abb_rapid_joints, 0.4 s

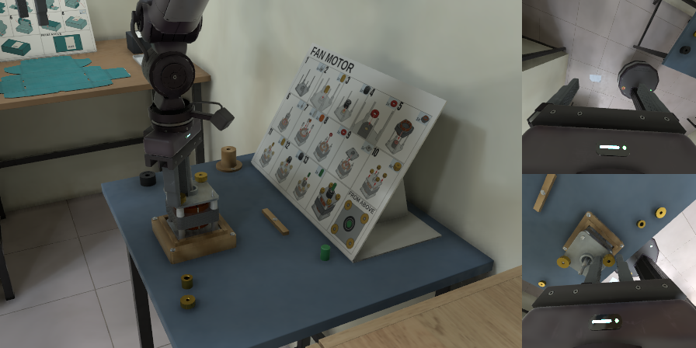R joints 102 44 -125 119 -62 -6 -140, 379 -181 114, 0 0 -100, -85 -53 0, 27. L joints -9 124 4 111 -71 28 120, 401 425 309, 0 0 -100, 0 -100 0, 110. Torso joints 817. Base. Camera -24 -851 546, 58 67 -46, 76 -66 0
T_ROB_R: MoveAbsJ [101.6,43.8,-125.1,119.5,-62.3,-5.9,-140.2], vmax, fine, tool0;
T_ROB_R: g_MoveTo 26.6;
T_ROB_L: MoveAbsJ [-8.9,123.5,3.7,111.4,-70.5,28.2,120.1], vmax, fine, tool0;
T_ROB_L: g_MoveTo 110.0;
Set_torso [817.1];
Set_base [0.0,0.0,0.0];

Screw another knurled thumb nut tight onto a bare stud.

T_ROB_R: g_MoveTo 0.0;
